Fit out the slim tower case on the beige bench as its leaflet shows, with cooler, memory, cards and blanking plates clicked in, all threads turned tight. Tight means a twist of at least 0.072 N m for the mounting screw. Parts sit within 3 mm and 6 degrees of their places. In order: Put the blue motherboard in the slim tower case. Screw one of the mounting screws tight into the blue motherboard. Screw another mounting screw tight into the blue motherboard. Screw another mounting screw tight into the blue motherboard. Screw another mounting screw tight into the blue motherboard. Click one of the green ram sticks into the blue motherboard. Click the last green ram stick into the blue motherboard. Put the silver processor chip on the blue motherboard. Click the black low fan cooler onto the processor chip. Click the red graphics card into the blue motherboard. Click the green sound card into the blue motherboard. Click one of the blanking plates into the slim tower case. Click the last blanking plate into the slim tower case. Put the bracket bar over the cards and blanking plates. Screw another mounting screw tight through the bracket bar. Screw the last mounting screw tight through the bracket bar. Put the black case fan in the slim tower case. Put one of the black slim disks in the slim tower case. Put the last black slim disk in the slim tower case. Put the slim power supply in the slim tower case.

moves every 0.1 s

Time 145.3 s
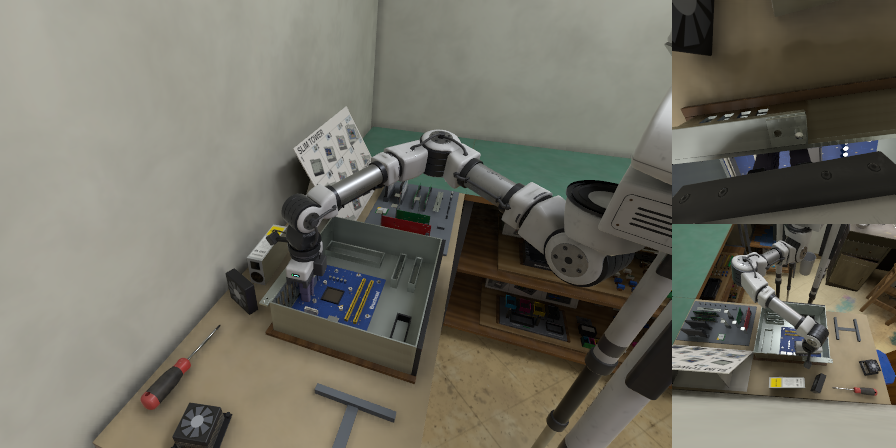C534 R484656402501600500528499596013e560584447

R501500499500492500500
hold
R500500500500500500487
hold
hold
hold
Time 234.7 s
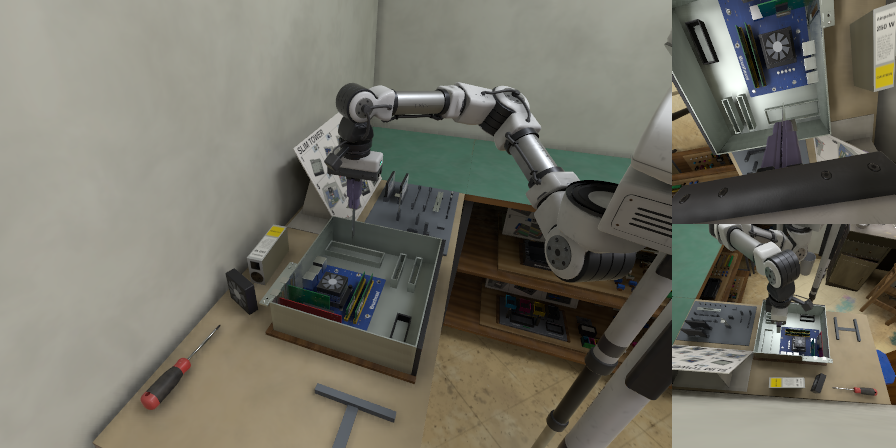C534 R509608425502600501406501535000e595562455

R460500460e450505489
R460500460e448512488
R460500461e450510484
R460500461e453502478
R460501460
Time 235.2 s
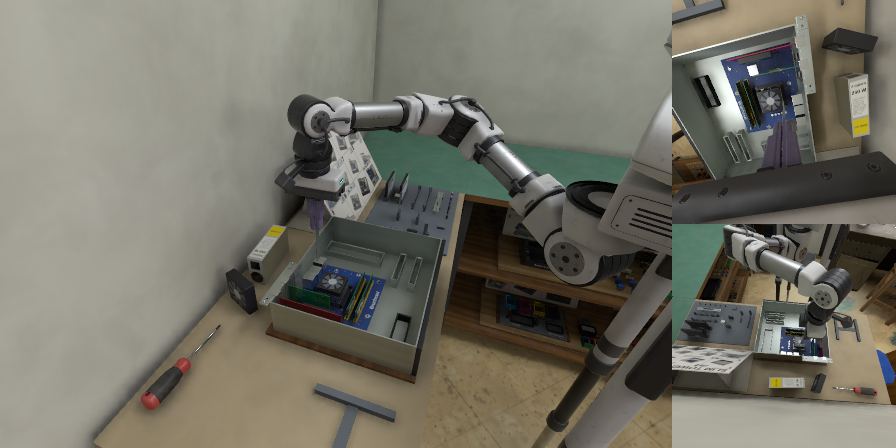C534 R488608404502600500406502535000e569564446

R461504462
R463509464
R472519473
R482530483
R492537493
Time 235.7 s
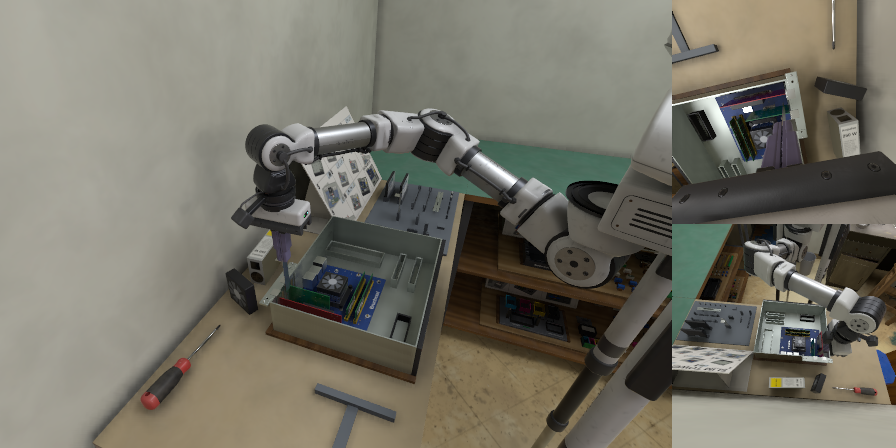C534 R474618389502600500406502535000e551568434

R497538497
R499535500
R500529501
R500517500
R500506500
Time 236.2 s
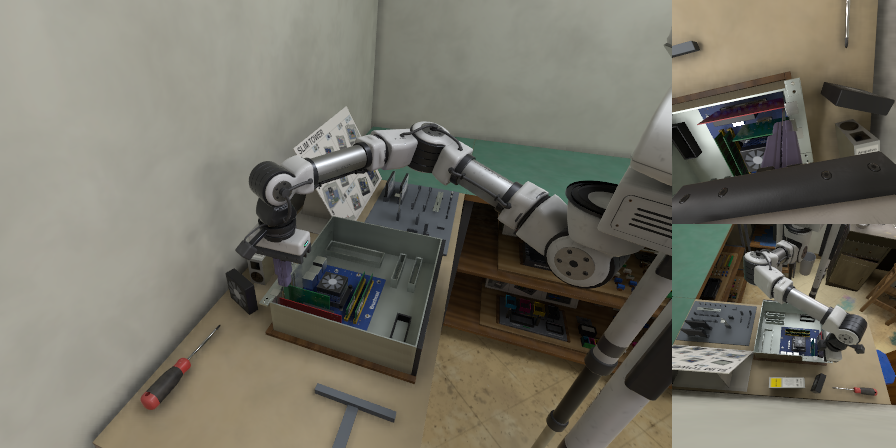C534 R474632389502600500406502535000e550575436

hold
hold
R500500500
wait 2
R499500501500496500500
R497501502500492500500
R496501502500491500500
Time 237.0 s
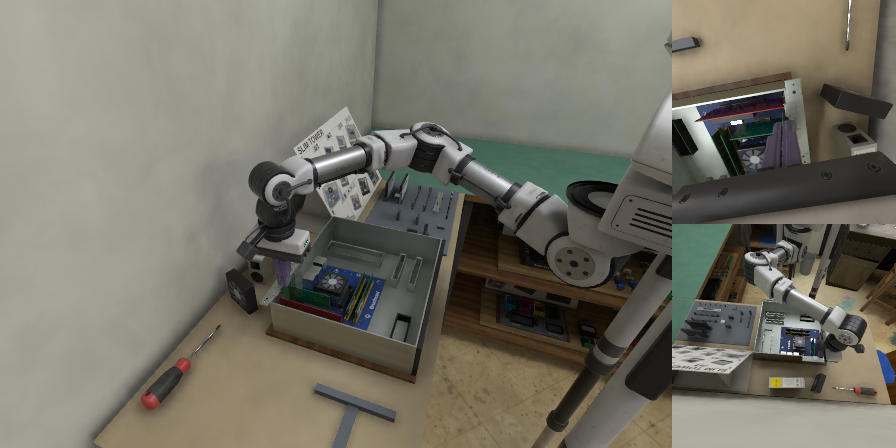C534 R473632389502600500404501529000e549576436

R497501502500493500500
R499501503500496500500
R500501504500500500500
R500502503500507500500
R500502502500513500500
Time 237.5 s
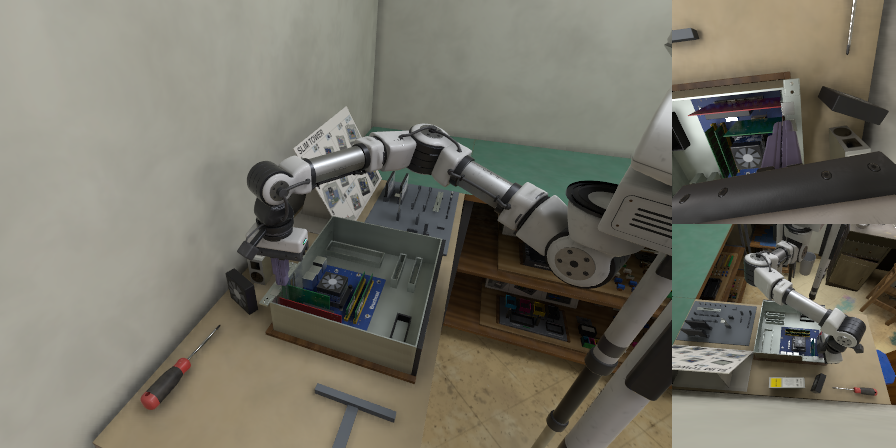C534 R472633390501600500404501527000e549576436

R500503501501511500500
R500504500
R500505500
R500506500
R501507500
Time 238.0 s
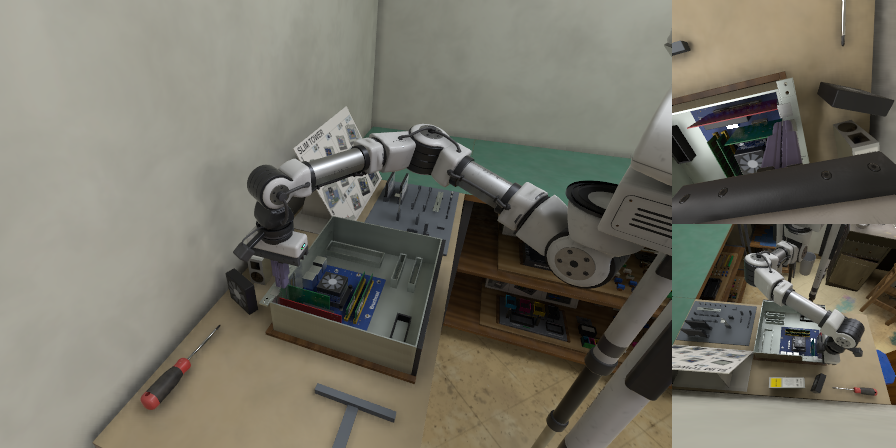C534 R472635390501600500407501536000e549577436

R501507500
R500507501
R500509501
hold
hold
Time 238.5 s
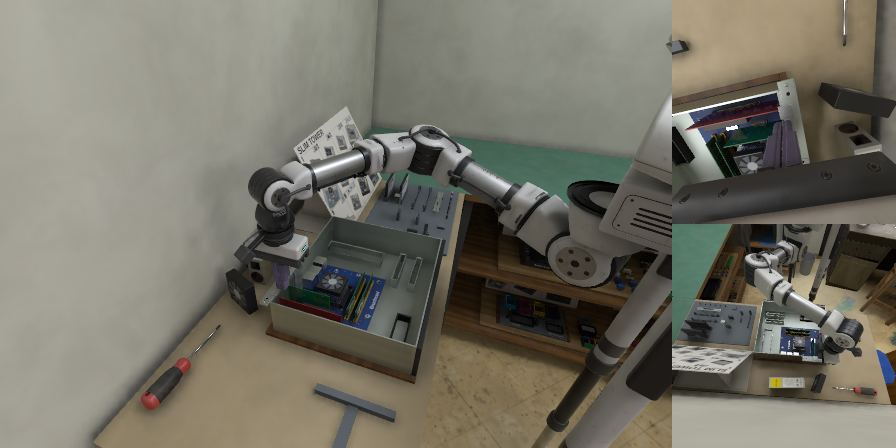C534 R472636390501600501407501536000e549577436

hold
R500503501
R500498501
R500497501
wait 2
R500498501
R500500501500500500513
hold
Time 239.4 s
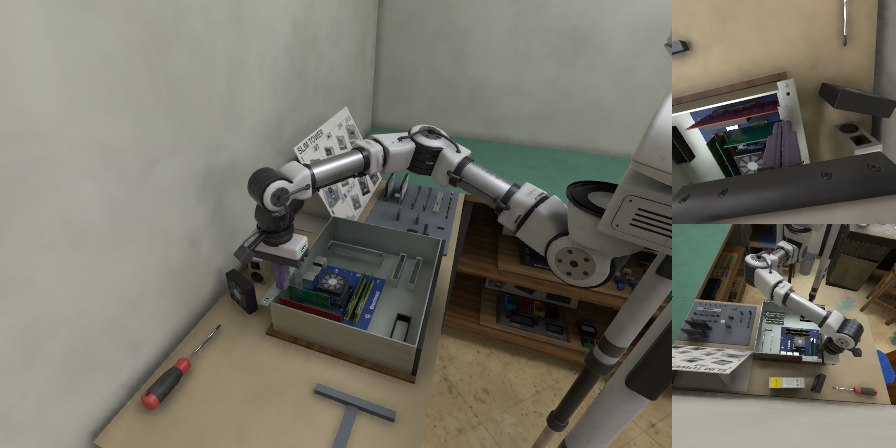C534 R472636390501600500407501536000e549577436

hold
hold
hold
hold
hold
hold
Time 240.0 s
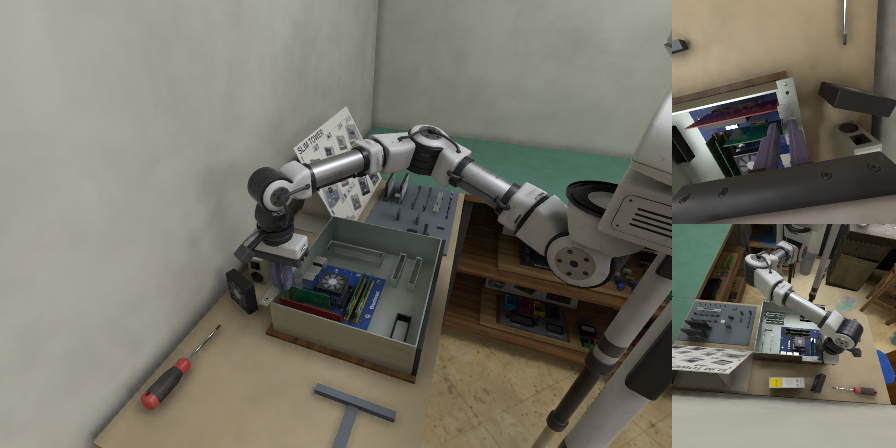C534 R472636390502600500407501536013e549577436

R502489502
R506480507
R518483521
R529493534
R534499542
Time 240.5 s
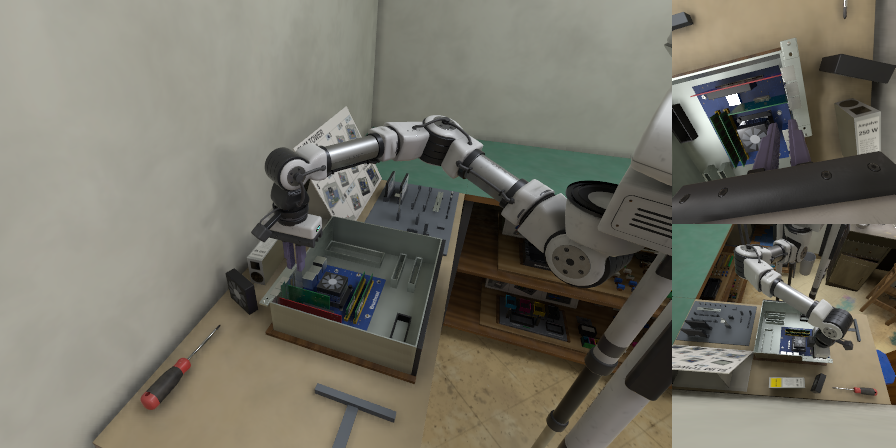C534 R481630401501600500407501536013e557574442

R535500542
R536500542
R536500542
R535500542
R535501542500500500500
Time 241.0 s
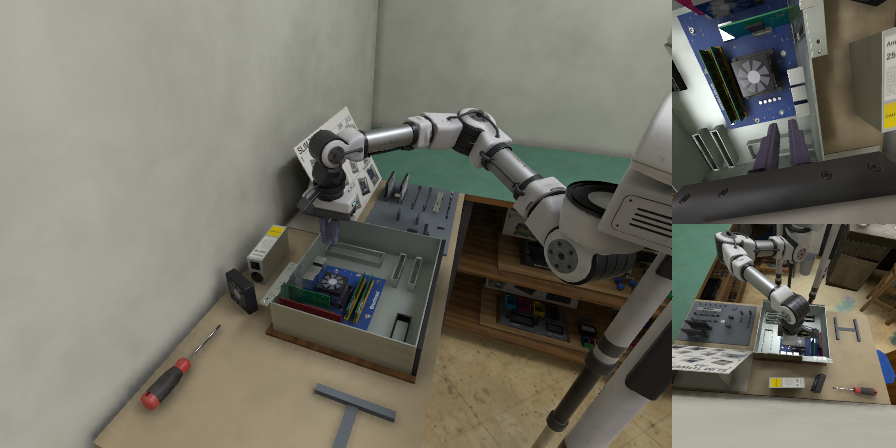C534 R499630423501600500407501536013e580574455

R535500542
R536500542
R536500542
R535500542
R535500543
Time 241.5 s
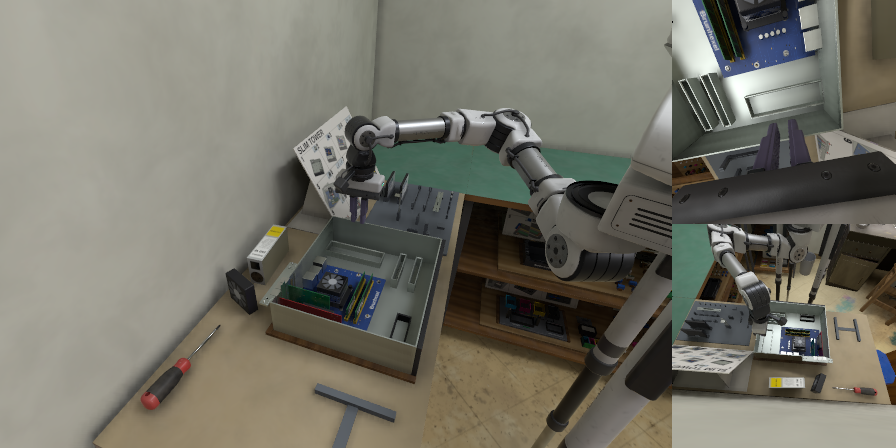C534 R517630446501600500407501536013e603575461

R535500542
R536500542
R536500542
R536500543
R535500542
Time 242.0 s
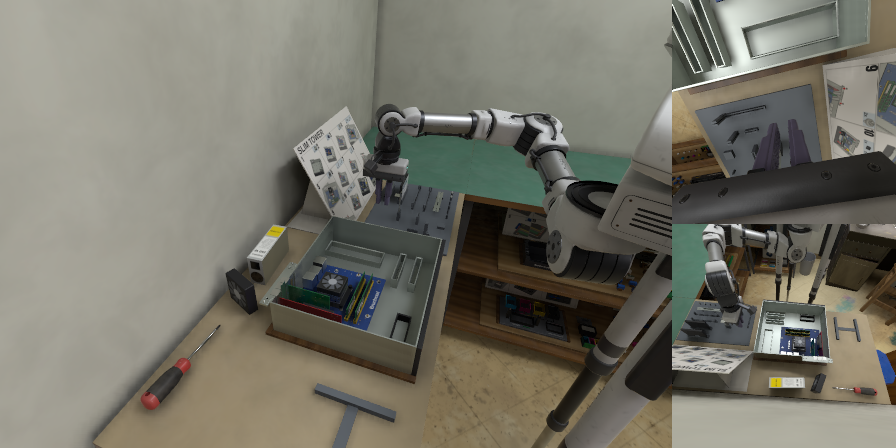C534 R535630469501600500407501536013e623578462

R535500542
R534500541
R529500534501501500500
R521500525
R511500513500500500500
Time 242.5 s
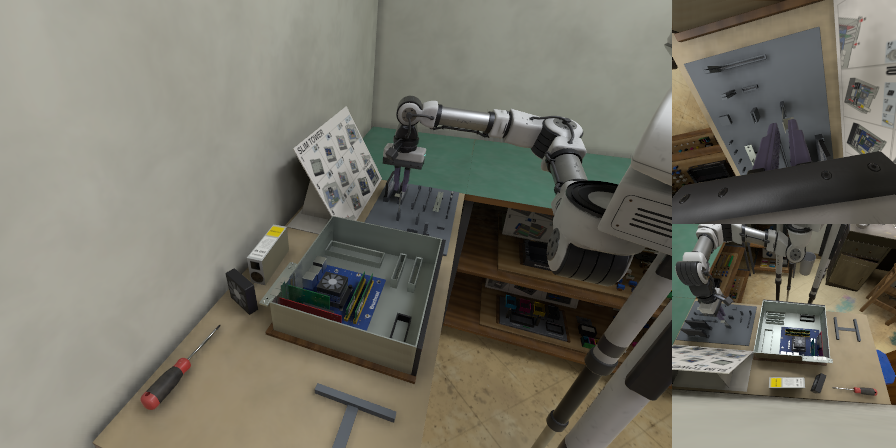C534 R550630486500600500407500536013e635580460

R504500505
hold
hold
R500506500501499500500
R500512500
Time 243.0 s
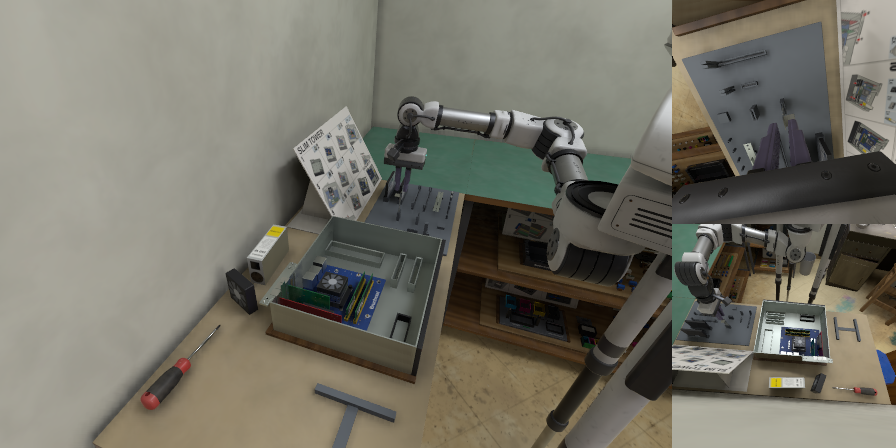C534 R550631487500600500406500535013e635580460

R500514501500499500500
R500511501
R500507500
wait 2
R500500500500500500487
hold
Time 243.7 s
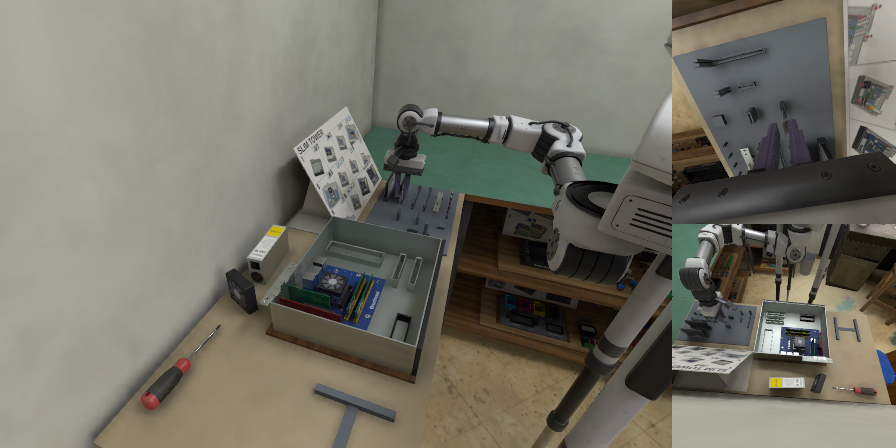C534 R550635487500600500406500535013e636583460

hold
hold
hold
hold
hold
hold
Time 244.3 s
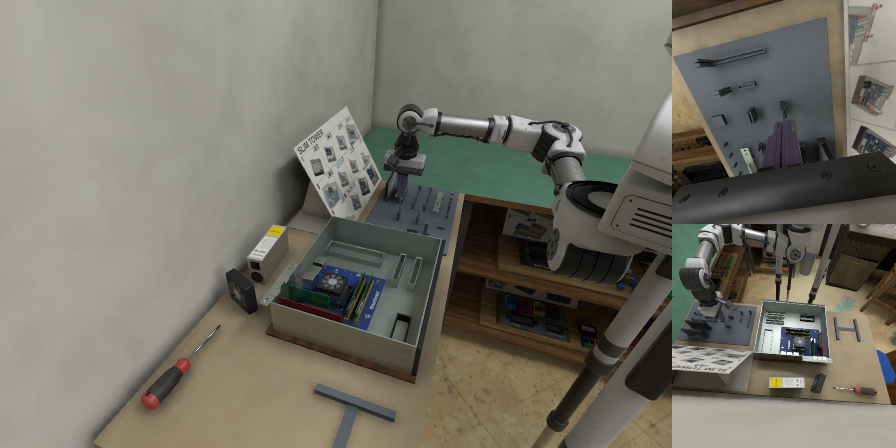C534 R550635487501600500406500535000e636583460

R499489500
R499477500
R500462500
R499453498
R492451490
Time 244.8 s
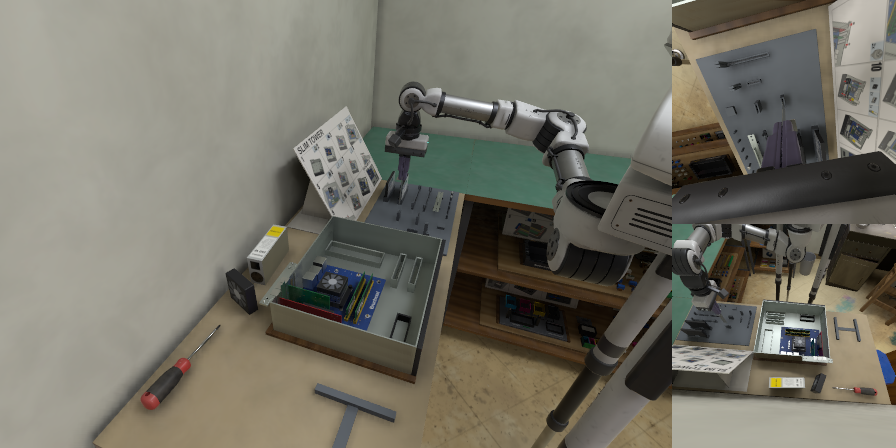C534 R550618486500600500406500535000e634576459

R483457481
R474472470
R467487462
R464497458
R464500458
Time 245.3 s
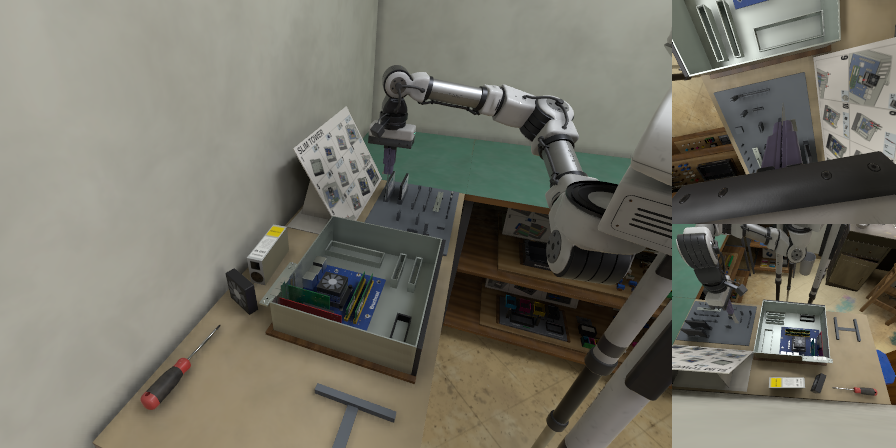C534 R535608468501600500406500535000e624568458

R464500458500501500500
R464500458
R464500458
R464500458
R464500458
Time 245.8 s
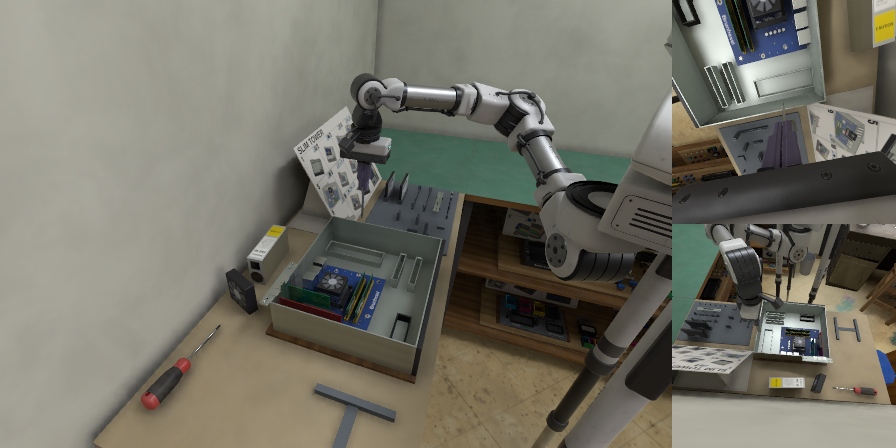C534 R516608446501600501407501535000e606564458

R464500458
R464500458
R464500458
R464500458e456506491
R464500458e454509489
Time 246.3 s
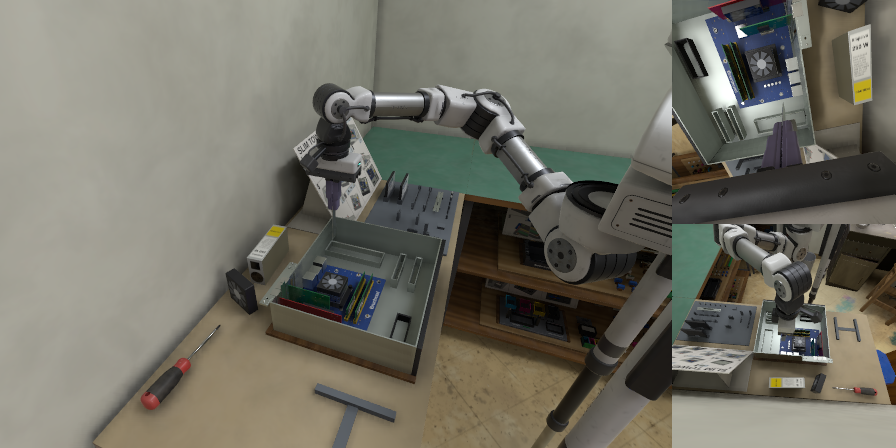C534 R498608423501600501407501536000e584563452

R464500458e456505484
R464501458500501501500
R465504459
R468510463
R476521472500500500500
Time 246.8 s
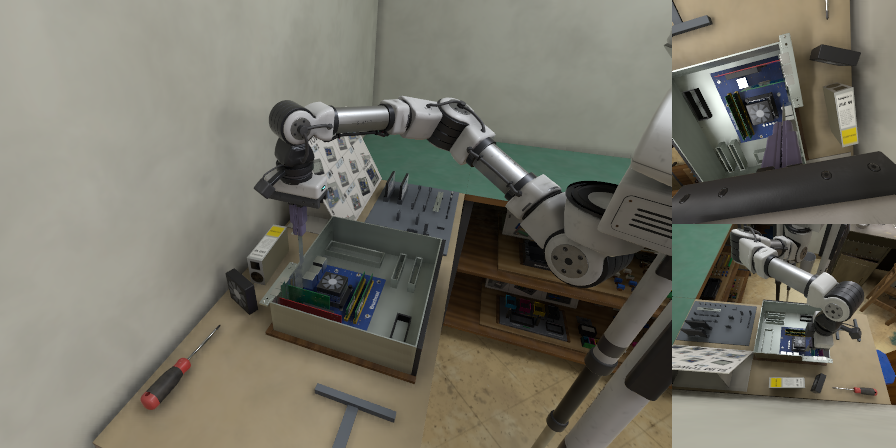C534 R480611402501600501407500536000e562564442

R485531482
R493536492
R498537498
R500535500
R500529500
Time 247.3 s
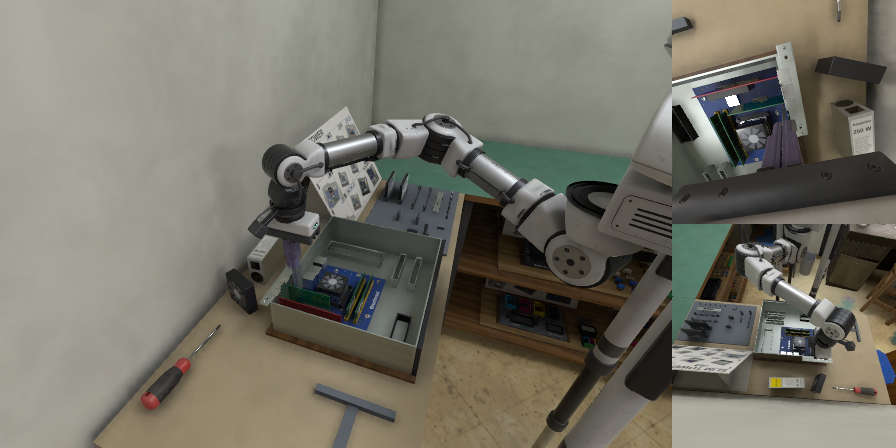C534 R478630399501600501407500536000e556572441

R500517500
hold
hold
hold
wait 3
R498500501500495500500
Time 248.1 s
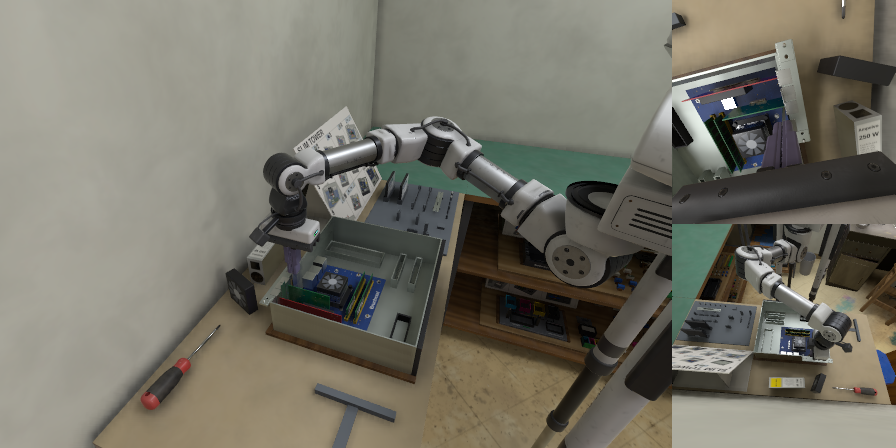C534 R478632399501600501407500536000e556574442

R496501502499491500500
R495502502499490500500
R497502501500492500500
R499501502501495500500
R500501504500499500500
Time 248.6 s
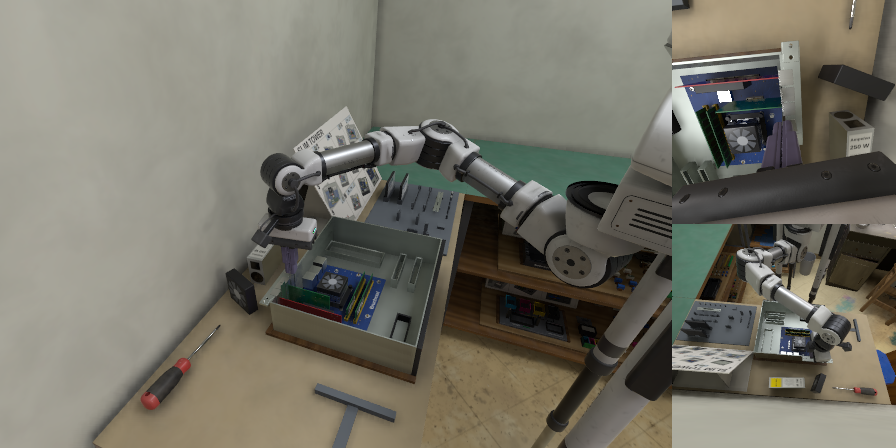C534 R476633400501600501403500523000e555576441

R500501503500508500500
R500502502500514500500
R500503501501511500500
R500504500
R500505500
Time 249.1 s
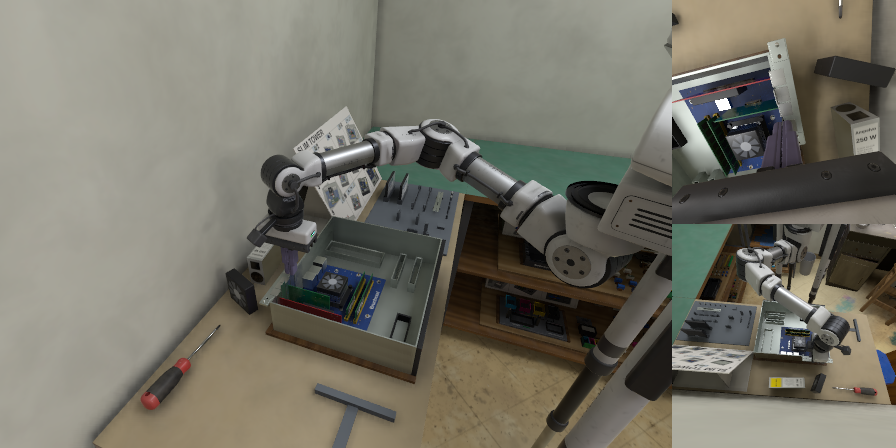C534 R476634400500600500407500536000e555576441

R500506500
R500506501
R500506501
R500507501
R500509501
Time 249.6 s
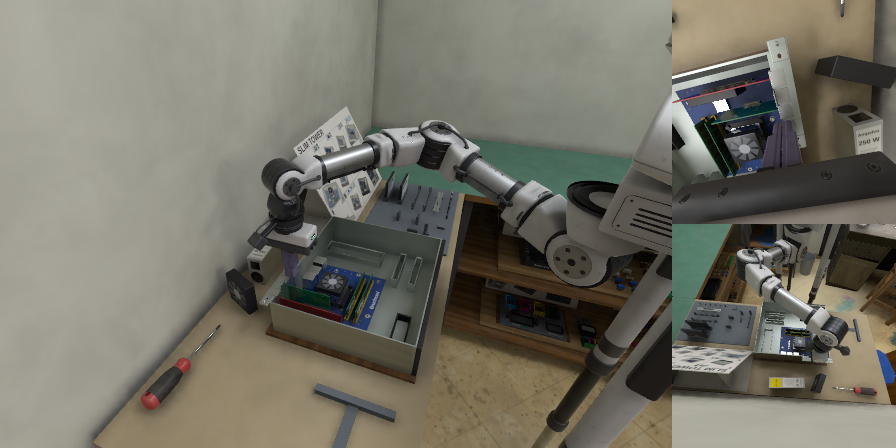C534 R476636400500600501407500536000e555576442

hold
R500509501
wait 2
R500503501
R500498501
R500497501
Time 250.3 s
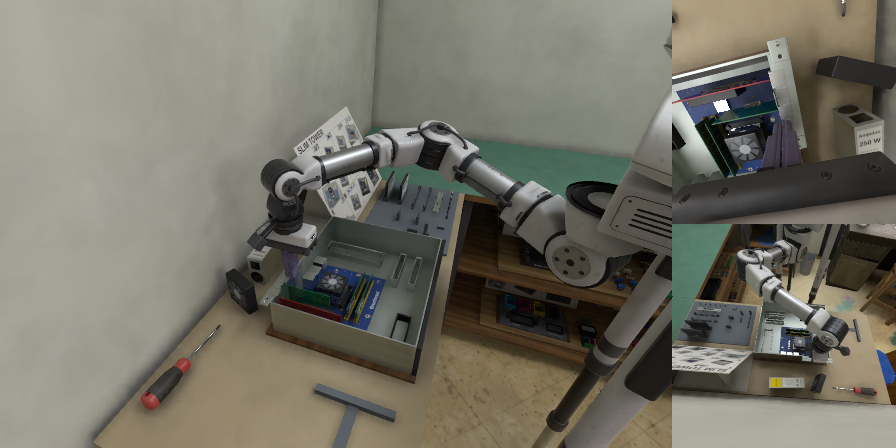C534 R476636399501600501407501536000e555576442

hold
hold
R500498501
R500499501500500500513
R500500501
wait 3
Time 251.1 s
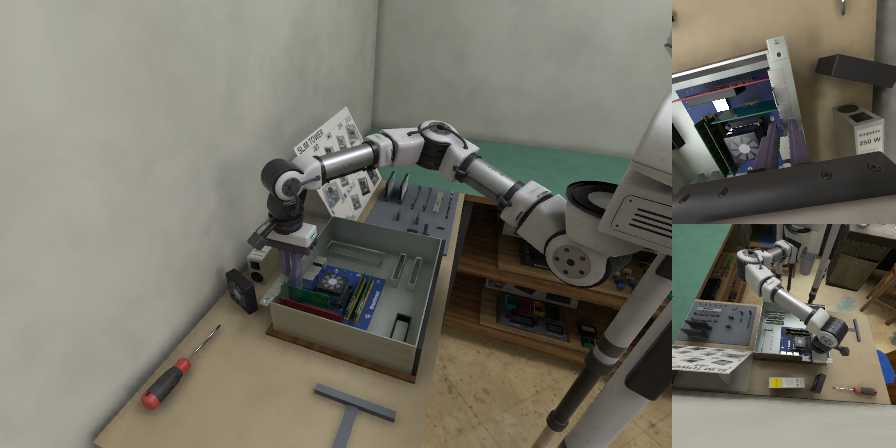C534 R476636400501600500407501536013e555577442

hold
hold
hold
R502489502
R506480506
R519483518
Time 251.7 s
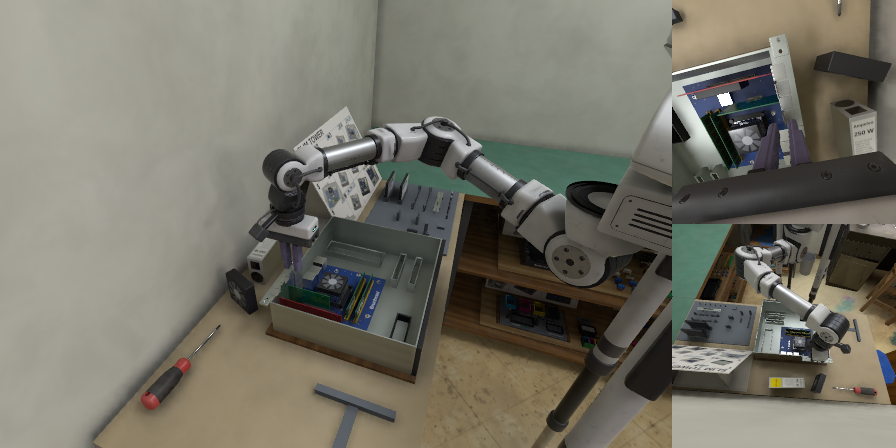C534 R478631401500600500407500536013e557574442

R531493531
R538499537
R539500538
R539500538
R539500538
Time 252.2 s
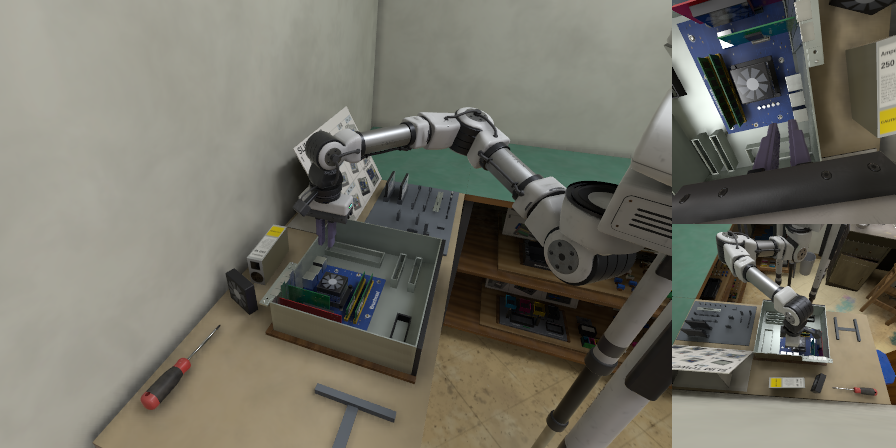C534 R497630421500600500407500536013e578573454

R539500538
R539500537
R539500537
R539501538
R539500538
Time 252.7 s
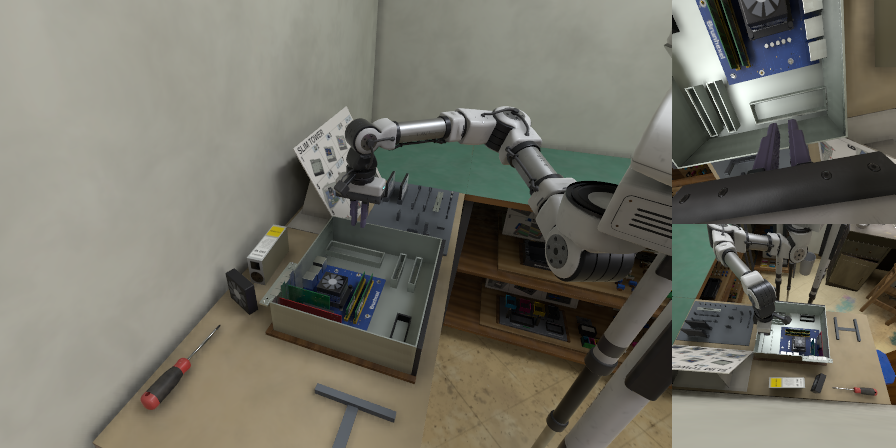C534 R517630442500600500407500536013e603574461

R539500538
R539500538
R539500538
R539500538
R539500538
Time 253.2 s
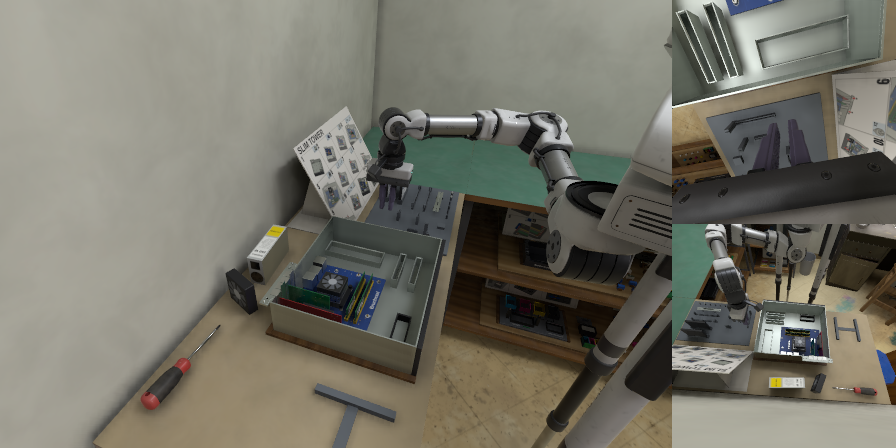C534 R538630462500600500407501536013e625577461

R538500538
R539500537
R539500537
R539500538
R539500538
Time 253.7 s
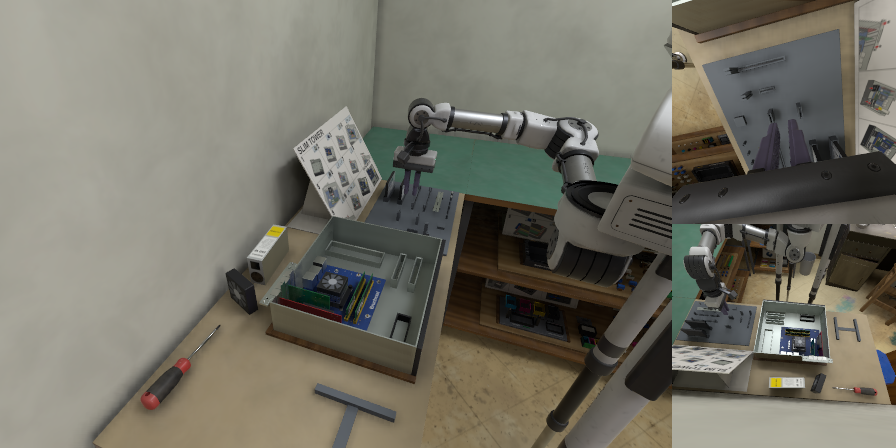C534 R557630482500600499407500536013e642580457

R539500538
R539500537
R539500537
R539500538
R538502537
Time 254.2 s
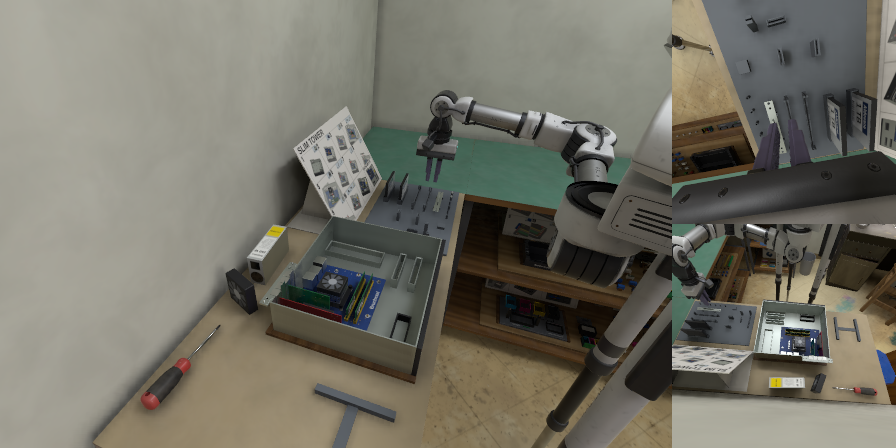C534 R578630503500600499407500536013e651582454

R535508533
R530516529
R519526519501500500500
R508533509
R502533502
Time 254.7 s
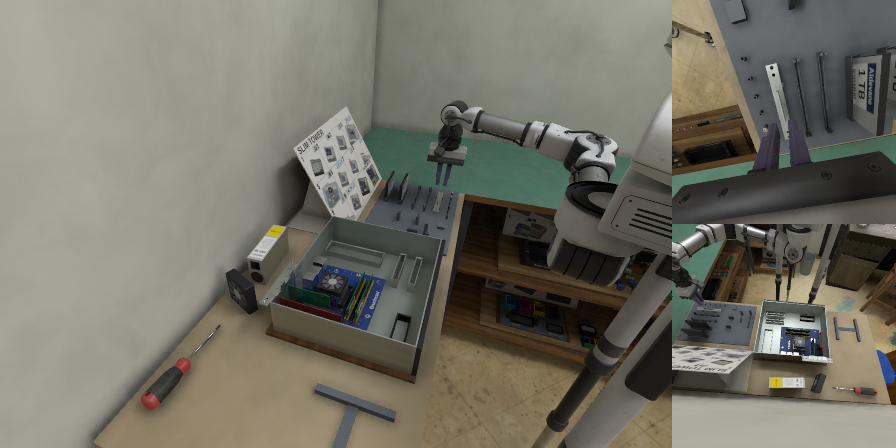C534 R588642513500600500406500535013e655588453

R500528500
R500516500
R500506500
hold
hold
R500504499
